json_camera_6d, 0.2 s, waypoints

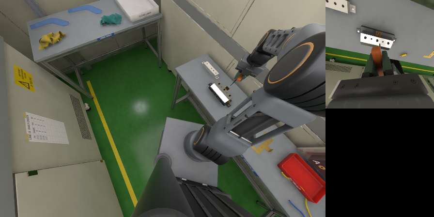R 403 -168 568, 2 37 93, 83 52 -23, 15. Base. Camera 667, 0 -36 -93
{"arm": {"position": [0.403, -0.168, 0.568], "rotation": [0.563, -0.773, 0.293, 0.826, 0.516, -0.226], "gripper": 0.015}, "base": [0.000, 0.000, 0.000]}

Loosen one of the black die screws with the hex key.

{"arm": {"position": [0.414, -0.135, 0.564], "rotation": [0.511, -0.799, 0.316, 0.859, 0.474, -0.191], "gripper": 0.000}, "base": [0.000, 0.000, 0.000]}
